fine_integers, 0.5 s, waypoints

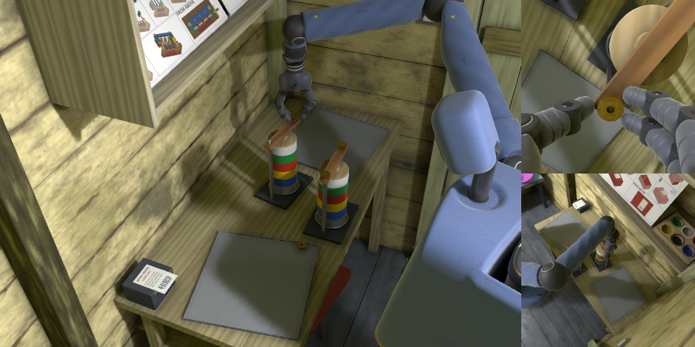R 841 -286 292, 0 0 -100, 72 70 0, 29, tips 0 -26 176, 15 25 178, -15 26 178. Base. Camera -272 932 1432, 56 -52 -65, -71 -70 -5
84111,-28627,29207,12254,28895,-42,2930,0,-2620,17621,1517,2525,17826,-1517,2595,17845,0,0,0

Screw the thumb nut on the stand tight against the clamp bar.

84360,-28705,29233,-3057,31223,-104,2953,0,-2543,17612,1517,2470,17809,-1517,2630,17836,-4,-1,3
